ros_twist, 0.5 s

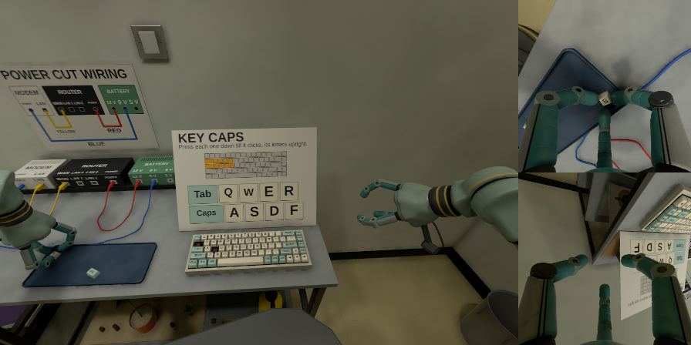R 395 -405 130, 65 27 -71, 26 80 54, 56, tips 0 -36 147, 31 18 147, -31 18 146. L 575 414 12, 0 0 -100, 51 86 0, 21, tips 0 18 133, 16 -9 132, -16 -10 132. Base. Camera 108 -25 535, 77 -22 -60, -28 -96 0

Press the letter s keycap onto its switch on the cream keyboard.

right_twist: {linear: {x: 0.000, y: 0.000, z: 0.000}, angular: {x: 0.00, y: 0.00, z: 0.00}}
right_gripper: {position: 0.056}
right_thumb: {thumb_x: 0.000, thumb_y: 0.000, thumb_z: 0.000}
right_index: {index_x: 0.000, index_y: 0.000, index_z: 0.000}
right_middle: {middle_x: 0.000, middle_y: 0.000, middle_z: 0.000}
left_twist: {linear: {x: -0.003, y: -0.002, z: -0.005}, angular: {x: 0.00, y: 0.00, z: 0.00}}
left_gripper: {position: 0.020}
left_thumb: {thumb_x: 0.000, thumb_y: 0.003, thumb_z: 0.001}
left_index: {index_x: 0.001, index_y: -0.002, index_z: 0.003}
left_middle: {middle_x: -0.002, middle_y: -0.002, middle_z: 0.003}
cmd_vel: {linear: {x: 0.000, y: 0.000}, angular: {z: 0.000}}
